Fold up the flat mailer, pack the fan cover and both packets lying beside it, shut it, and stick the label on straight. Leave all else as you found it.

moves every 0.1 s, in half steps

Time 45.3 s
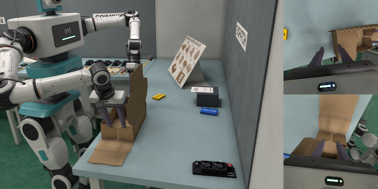C523 R464626467510594534403502523051e385569424 L478625531493595470478469407060e480535623

R489534500 L487500438500500500500e509492441
L488500439507502499500
L489506446514500497500
L492514455520500495500
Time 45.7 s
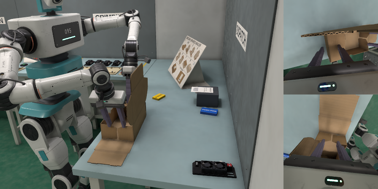C523 R464626467511594534403503524051e385569424 L476625519494597477478476405060e482534607

L496526473526500495500
L499536490528500495500
L501540504527500493500
L504540513523500495500
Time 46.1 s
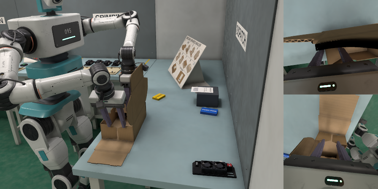C523 R464626467511594534403502523052e385569424 L475632518499600496477496403061e480534590

L505536517514500497500
L507532518
L508524517
L506520514
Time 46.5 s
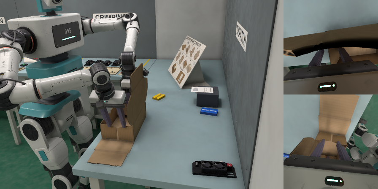C523 R464626467510594534403502523052e385569424 L476637522500600500477500403061e480537588

L504512507
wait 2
L501502499500500500460
L501502499500500500460
L501502499501500501460
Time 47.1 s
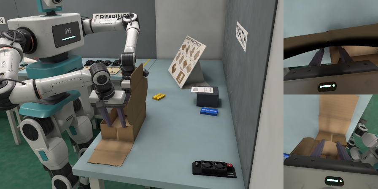C523 R464626467510594534403502523052e385569424 L476638522500600500477500403061e480537589

hold
L503504503503500500460
L507504510504500499467
L506502503501500499500
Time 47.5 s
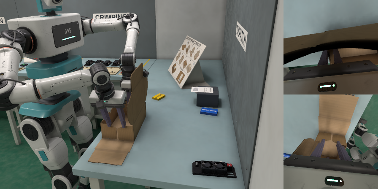C523 R463626467510593534403502523052e385569424 L476638522499600500477500403017e480538589

hold
L504506499
L503514497
L504522499
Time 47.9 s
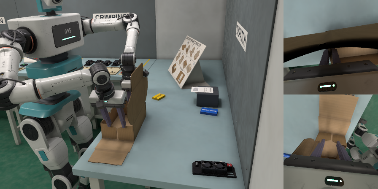C523 R463626467510594534403502523052e385569424 L476638523499600500477500403011e480538590

L503530500
L504536501
L504542501
L504542501
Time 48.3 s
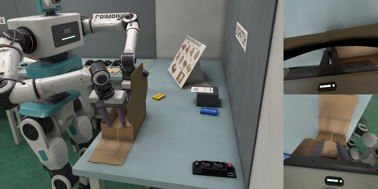C523 R463626467511594534403503523052e385569424 L476639523500600500477500403010e480538590

hold
hold
hold
hold
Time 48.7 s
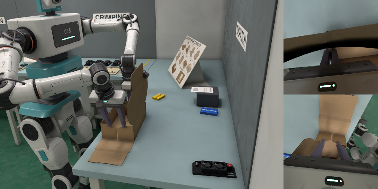C523 R463626467511593534403503523052e385569424 L477640523500600500477500403008e480539590

L503534506
L504538507
L503540509
L503540509
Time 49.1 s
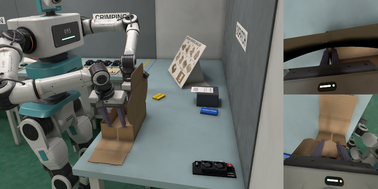C523 R463626467511593534403503524052e385569424 L477641523500600500477500403009e480539590

hold
hold
hold
L501520504
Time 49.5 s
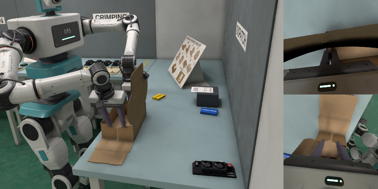C523 R463626467511593534403502524052e385569424 L477641523500600500477500403009e480539589

L501508499
L500504497
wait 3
L501504499501500501540
L501504499501500501540
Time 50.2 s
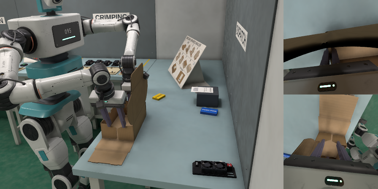C523 R463626467510593534403502523052e385569424 L477641523501600500477500403008e480539589

L501504499501500501540
L501504499501500501540
L501504499501500501540
L501502499501500501523
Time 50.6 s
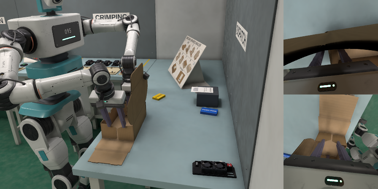C523 R463626467510593534403502523052e385569424 L477642523500600501477501403061e480540589

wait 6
L501504499
hold
hold
hold
L501476507504514499500
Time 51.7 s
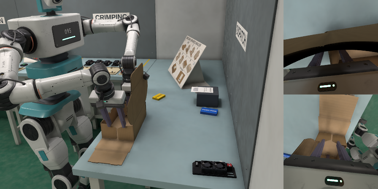C523 R463626467510593534403502523052e385569424 L477642523500600501477501403061e480540589

L503452514510528496500
L503452509521544490500e488456465
L501462499534558483500
L500464492543564472500
